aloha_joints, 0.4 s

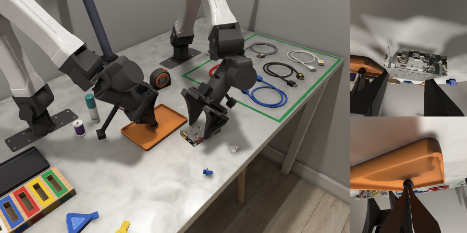R joints 31 -7 145 3 58 -33, 298 -80 26, 20 73 -65, -97 26 -1, 3. L joints 30 33 92 35 48 -62, 414 -4 17, -11 -71 -70, 99 -17 2, 60. Camera 738 -427 513, -54 54 -64, 72 69 -2
[0.529, 0.572, 1.603, 0.608, 0.846, -1.083, 0.79, 0.533, -0.126, 2.524, 0.048, 1.017, -0.578, 0.04]

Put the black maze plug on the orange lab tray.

[0.529, 0.572, 1.606, 0.596, 0.846, -1.083, 0.99, 0.533, -0.127, 2.524, 0.052, 1.017, -0.579, 0.41]
